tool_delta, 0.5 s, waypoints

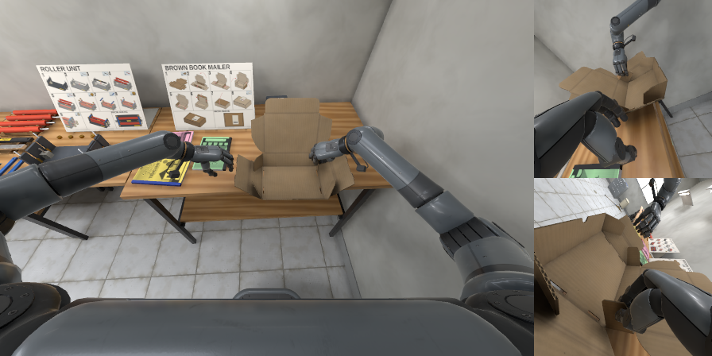R 212 579 503, -1 94 35, -100 -4 8, 0, tips 17 39 122, 24 52 125, 6 53 123, -13 49 119. L -171 550 434, 20 98 8, -90 22 -36, 45, tips 17 -16 124, 26 -78 125, 6 -77 125, -15 -77 121. Base. Head 0 54. Camera 647, 0 81 59, 100 0 0

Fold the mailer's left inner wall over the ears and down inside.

R500499503500501500500t506535480i498475487m500491496r500497499 L498508525500500500501t500501500i500500500m500501500r500500500 B500500499
